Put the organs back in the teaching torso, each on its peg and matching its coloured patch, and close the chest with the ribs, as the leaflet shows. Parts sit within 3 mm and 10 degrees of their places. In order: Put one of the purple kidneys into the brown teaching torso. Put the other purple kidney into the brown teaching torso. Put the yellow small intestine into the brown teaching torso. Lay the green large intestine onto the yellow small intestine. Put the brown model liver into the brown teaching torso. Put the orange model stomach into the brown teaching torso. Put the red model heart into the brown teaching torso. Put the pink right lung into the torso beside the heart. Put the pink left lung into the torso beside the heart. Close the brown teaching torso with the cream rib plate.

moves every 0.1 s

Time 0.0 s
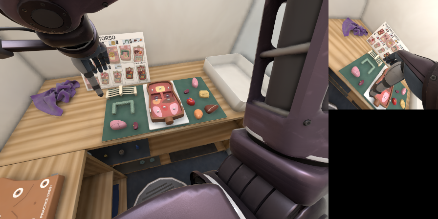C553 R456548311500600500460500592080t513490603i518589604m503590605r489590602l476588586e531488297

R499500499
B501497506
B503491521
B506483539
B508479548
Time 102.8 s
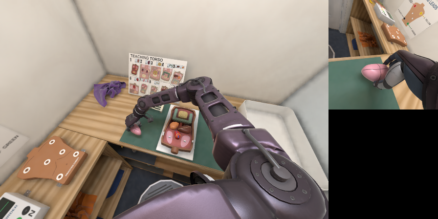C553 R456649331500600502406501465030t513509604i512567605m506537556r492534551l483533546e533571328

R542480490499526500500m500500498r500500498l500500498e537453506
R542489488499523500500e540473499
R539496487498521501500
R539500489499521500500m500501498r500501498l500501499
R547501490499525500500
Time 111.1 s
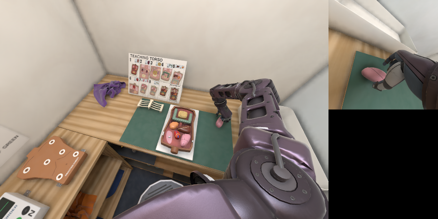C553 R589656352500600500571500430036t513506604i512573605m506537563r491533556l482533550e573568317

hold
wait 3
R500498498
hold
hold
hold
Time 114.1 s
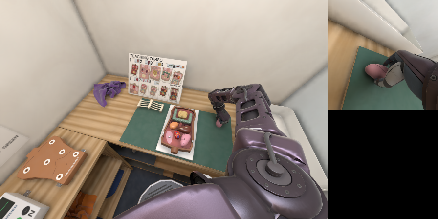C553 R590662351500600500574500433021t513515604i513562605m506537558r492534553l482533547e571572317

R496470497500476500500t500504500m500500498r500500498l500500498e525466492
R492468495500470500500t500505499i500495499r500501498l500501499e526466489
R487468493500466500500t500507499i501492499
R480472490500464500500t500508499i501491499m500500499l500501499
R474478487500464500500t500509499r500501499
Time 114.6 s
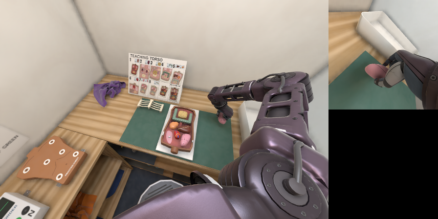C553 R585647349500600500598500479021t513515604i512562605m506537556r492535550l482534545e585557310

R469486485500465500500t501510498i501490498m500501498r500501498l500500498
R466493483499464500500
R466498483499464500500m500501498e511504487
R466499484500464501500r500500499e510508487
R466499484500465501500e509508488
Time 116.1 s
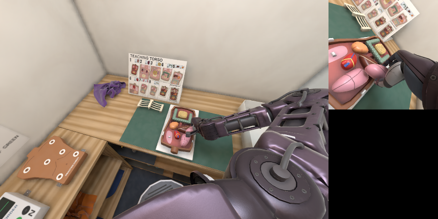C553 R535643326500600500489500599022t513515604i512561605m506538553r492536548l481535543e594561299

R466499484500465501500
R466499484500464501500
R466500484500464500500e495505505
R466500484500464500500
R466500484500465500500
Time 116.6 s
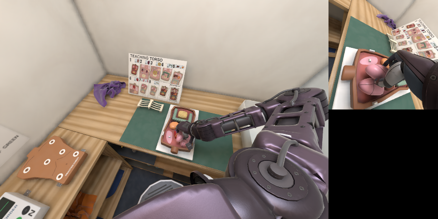C553 R518643318500600500432500574022t512515604i512561605m506538553r492536548l481535543e591563302

R467501485500466501500
R470503486499468500500
R475506488500472500500e482503517
R482510491500478500500e484504514
R489513494500485500500t501509499i501493499
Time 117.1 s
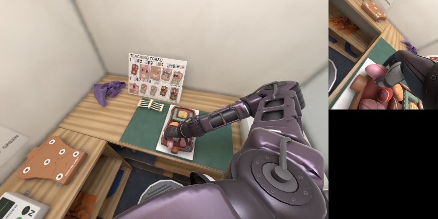C553 R505646311500600500405500530022t512515604i512561605m506538553r492536548l481535543e583565311

R495513497500493500500t501508499i501494499m500499501l501499500
R498511498t501506499i501496499m500499502r500500501l501499501
R499508500r500499502l501499502
R499504500i500495499m500500502
Ri500494499r500499502
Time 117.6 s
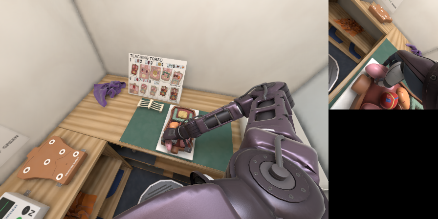C553 R504651311500600500403500524022t513515604i513563605m506537555r492535549l482534545e580567313

hold
hold
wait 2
R500500507501499500500
R501500515
R501500521502499499500
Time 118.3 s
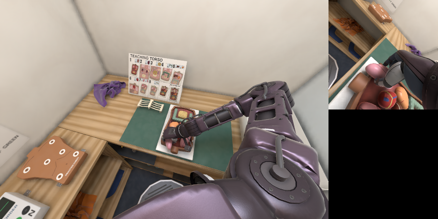C553 R504651314500600501403500523022t513515604i512562605m506537556r492534550l482534545e580567313

R501499522502499499500
R501499519
R501499515
R500499508501500500500
hold
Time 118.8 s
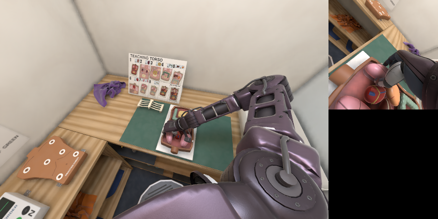C553 R505651322500600503403500522022t513515604i512562605m506537556r492534550l482534545e578563315

Rt499505500m500500501l500500501
hold
hold
hold
hold
R500501499
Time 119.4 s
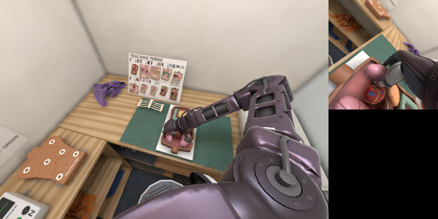C553 R505651322500600503403500522022t512515605i512562605m506537557r492534551l482534546e578563315

hold
hold
hold
R499501499499500499500
R499503500498500499500
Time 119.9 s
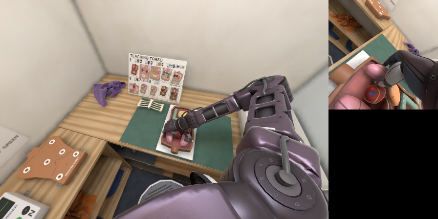C553 R505651322501600503403500522022t512515605i512562605m506537557r492534551l482534546e577564315

R498505500498500499500
R499505500498501499500
R499504499
R499504499
R499505499t500507499i501493500
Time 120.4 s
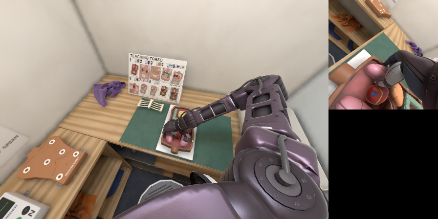C553 R505654322502600500403502523022t512515605i512562605m506537557r492534551l482534546e576564316

R499506499t500508498i501492499m500500499r500501499l500500499
R499506499t500509498m500500498
R499504499t501511498i501490498r500501498l500500498
Rm500500498
R499499500m500500498r499501498l500501498
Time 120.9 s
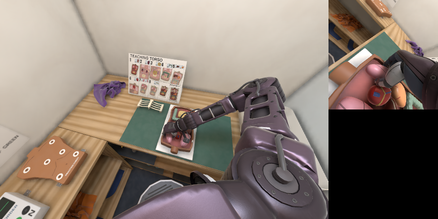C553 R504656322502600500403502523021t512515604i512561605m506537555r492535549l482534545e575566316

hold
hold
R499500499
hold
hold
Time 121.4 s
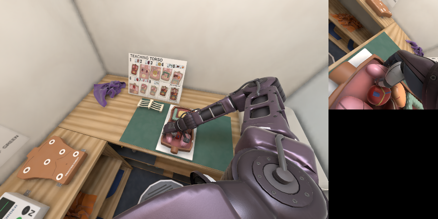C553 R505656322502600500403502523021t512515604i512561605m506537554r491536548l481535543e575566316

hold
Rt500506499i501494499
R500499499t500501500i500499500
R500498499t500498500i500502500
R499496499t500496500i500504500
R499488499t500496500
R499478500
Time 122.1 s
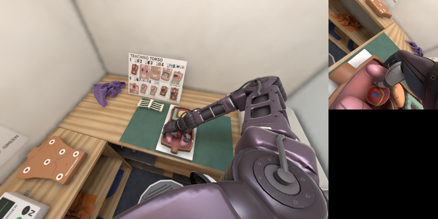C553 R505653322502600500403502523026t513513604i512565605m506537554r491536548l481535543e576564316

R499464501i500502500m500500501r500500501l500500501e511479495
R498453503m500499504r500500503l500499503e518476490
R496448506500500500500t500501500m500499506r500498505e516479489
R492447513t500501500i501500500m500499506r500499503l501498504e513482491
R486456524500501500500m500500504r501498503l501500502e500486501
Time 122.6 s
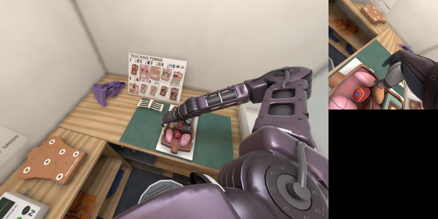C553 R503631326502600501403502523027t513512604i512567605m506536559r491535552l481534547e582554313

R480466535m500501503r501499503e487485510
R475482544l500500501e473485520
R473493549500501500500r500500502
R473499551l500500501
R474500551500501501500l500499502
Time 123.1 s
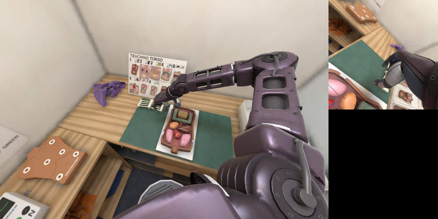C553 R492622347502600500403502524027t513512604i513567605m506537562r492534555l482533549e570549321

R474500551500501501500
R474500550
R474500549501501500500
R476501547
R479503541501502500500e458516508
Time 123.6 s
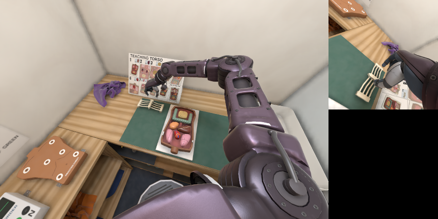C553 R479622373501600500403501525027t513512604i513567605m506537562r492534555l482532550e549556329

R482505534e460515504
R487507525e467515501
R492509516e474514500
R496507507
R499502502
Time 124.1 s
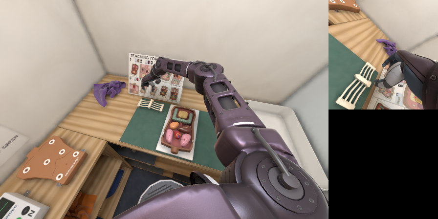C553 R473624385501600500404501527027t513512604i513567605m506537562r492534555l482532550e534563330

R500500499
hold
R500500499500500501500
hold
hold
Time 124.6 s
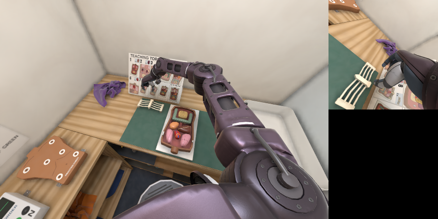C553 R473625385500600500404500527027t513512604i513567605m506537562r492534555l482532550e534563330

hold
hold
R499498498
hold
R500498498
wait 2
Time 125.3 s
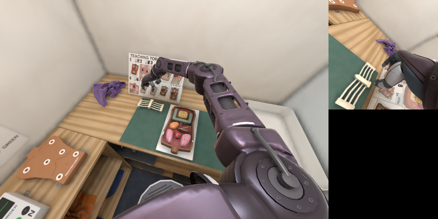C553 R473624385500600500404500527027t513512604i513567605m506537562r492534555l482532550e534563330

hold
hold
R499503499e499504500
R499511499e499511500
R499519499e500519500
R500525499e500526500
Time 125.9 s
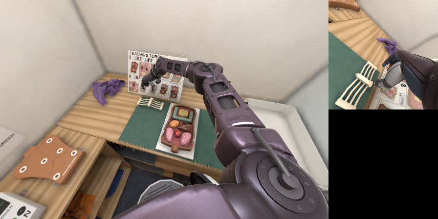C553 R473624385500600500404500527027t513512604i513567605m506537562r492534555l482532550e534562330

R500530498e499529499
R500526498e499526499
R499521499e499522500
R499521499e500522500
R500523498e500523500
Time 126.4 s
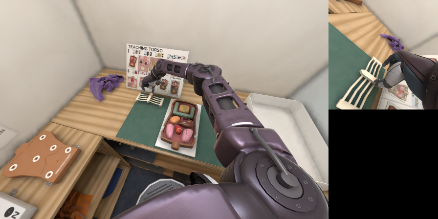C553 R473626385500600500404500527027t513512604i513567605m506537562r492534555l482532550e534563330

R500519499e501520500
R500516499e502519500
R499512499e502516500
hold
R500500499
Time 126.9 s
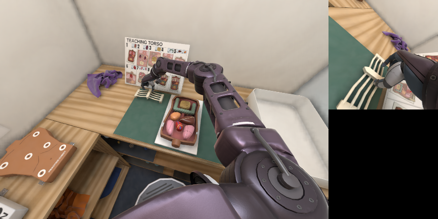C553 R473624385500600500404500527027t513512604i513567605m506537562r492534555l482532550e534563330

hold
hold
hold
R499502498t500505500i500495500
R499505498
R499510498t500505500i500495500
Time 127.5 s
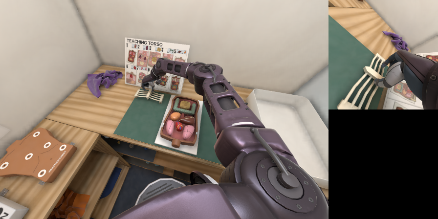C553 R473626385500600500404500527022t513515605i513563605m506537562r492534555l482532550e534563330

R500513498t500504500i500496500
R500515498t500504499i500495499l501500499
R500514498t500502500i500498500l501500500
R499510499t500503499i500496499
R499505499t500498500i500501500
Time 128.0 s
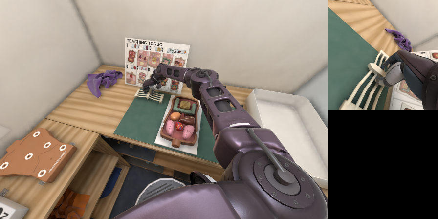C553 R473632385500600500404500527015t513520604i513558605m506537562r492534555l482532550e532568329

Rt500499500
Rt500499501
hold
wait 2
Rt500506500i500497501
hold
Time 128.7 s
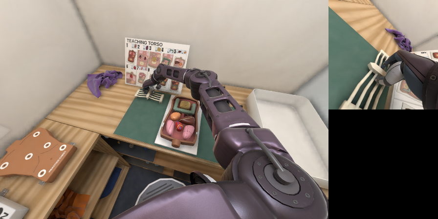C553 R473633385500600500404500527013t513522605i513558606m506537562r492534555l483532550e532568329

Rt500506500i500495500
Rt500506500i500493500
Rt500501500i500493500
Rt500503499i500497499
Rt501510497i502492497m500500499r500500499l500501499
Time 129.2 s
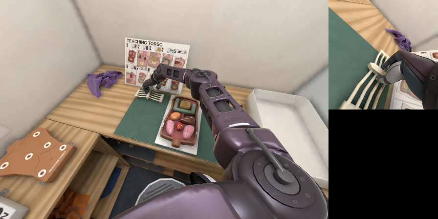C553 R473633385500600500404500527009t512524605i513554606m506537562r492534555l483532550e532568329

Rt502517494i503486494m500500497r500500497l500500498
Rt502521493i503482493
Rt501514496i501487496m500500497l500500498
R500496499t500509498i500491498m500500497r500500498l501500498
R500490499r500500498
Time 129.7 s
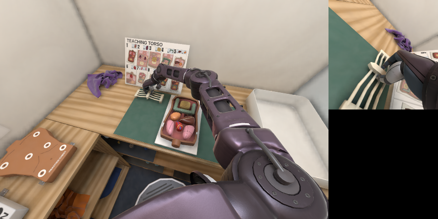C553 R473632385500600500404500527007t512526605i513554606m506537558r492534552l483533547e532568329

R500480498m500500497r500500498l500500498
R500470497r500500498l500500498
R502464493500499500500
R506465488500496500500t502511497i502489497m500500498r500501498l500501498e520473502
R511471482500492500500t502513496i502487496m500500498e525479500
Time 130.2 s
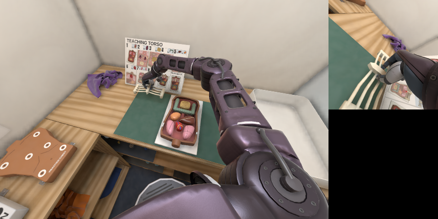C553 R475618382500600500403500523007t513525605i513554606m506537555r492534549l482533544e539559330

R514478477500486500500t502515495i503486495e527487497
R518486472500479499500t502516494i503484494m500501499r499501499l500501499
R521492466500473499500t502518494i503482493
R524497460499468500500
R527500455499463500500t502519494r500501499
